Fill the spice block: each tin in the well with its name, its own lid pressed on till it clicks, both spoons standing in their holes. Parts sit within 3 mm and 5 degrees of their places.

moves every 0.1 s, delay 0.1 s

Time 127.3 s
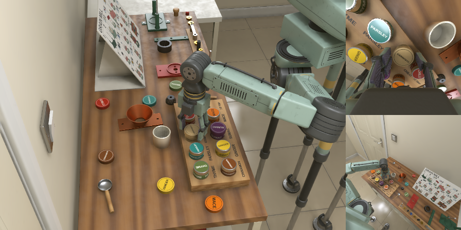C544 R519721463501600500415500553060e598669421

R500490500
R500489500
R500490500
R500493500
hold
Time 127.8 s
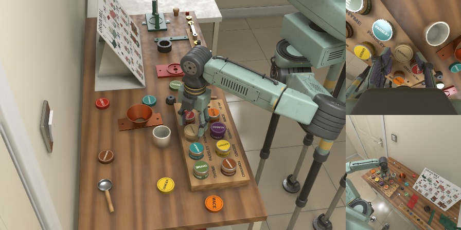C544 R519715463500600500415500553060e598667422

hold
R500501500500500500475
hold
R500501500
hold
hold
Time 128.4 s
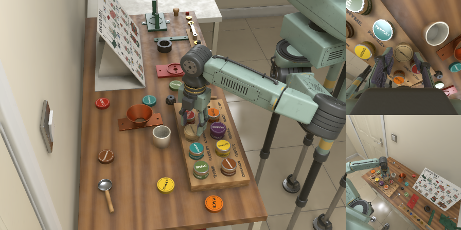C544 R519716463501600500415500553044e598667422

hold
R500501500
R500502500
R500503500
R500504499
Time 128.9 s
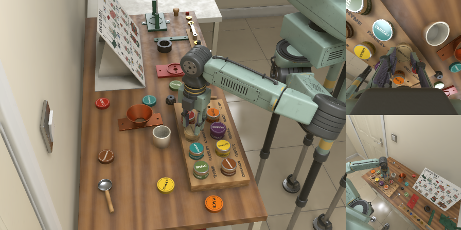C544 R519716463501600500415500553035e598667422

R500506499
R500507500
R500508501
R500511500500500500500
R500513500e502502499
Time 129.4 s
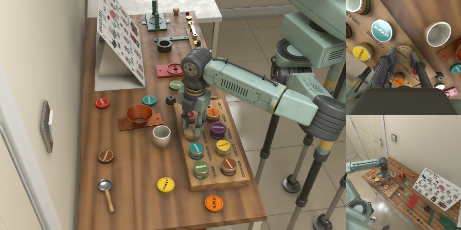C544 R519717463500600500415500553036e598668421

hold
R500513500500500499497
R500513500501500499508
R500513500501500500490
hold
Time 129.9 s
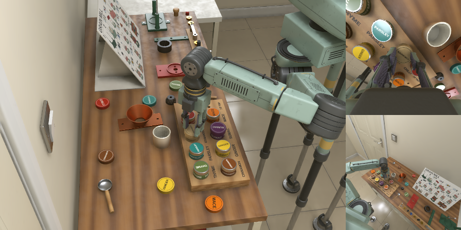C544 R519717463500600500415500553035e599667422

hold
R500514500500500499510
R499514501500500500506
R499514501501500500500
hold
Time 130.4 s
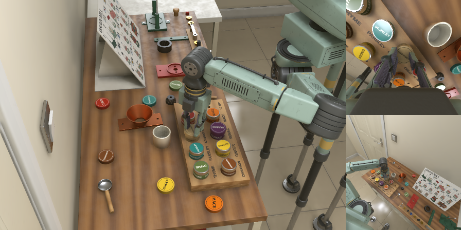C544 R519718463500600499415501553034e598667422

hold
R499501500500500500500
hold
hold
hold
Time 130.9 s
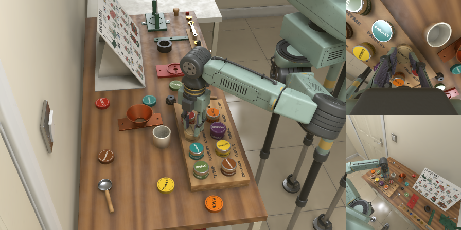C544 R519717463501600499415501553034e598667422

hold
R500500500
hold
hold
hold
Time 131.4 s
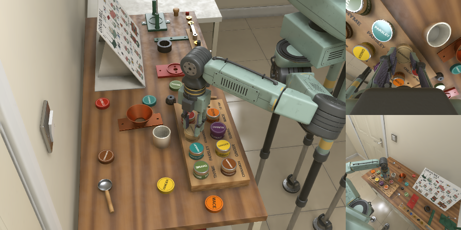C544 R519717463500600499415501553035e598667422

R500502500500500500509
R499501499501501500500
R498495497501502500500
R496489492501503500532
R491488481500507500500
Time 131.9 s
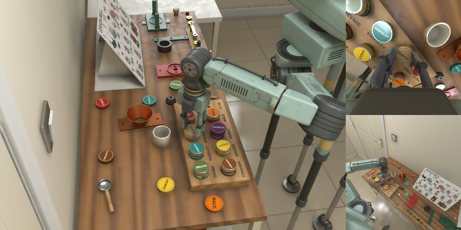C544 R518716462500600500416500555045e598667422

R486492470500512500500
R485497467500515500500
R486500469500517500500e494509497
R487501473499517501500
R488502476499518501500
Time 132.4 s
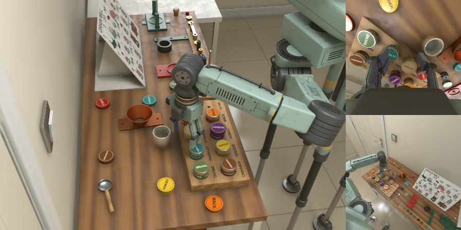C544 R511713447501600501433500574071e595672420

R489503477499518500500
R490504478499517500500
R489505477500518500500e496499501
R489506476500518500500e497492503
R487508472499517501500e494499501
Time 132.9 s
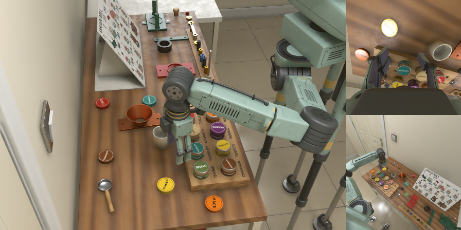C544 R505715434501600501461499592071e591674420

R486512469499517501500e491510498
R487518473500514501500e491512498
R490520480500510501500e493512498
R495518489499506500500
R499513497
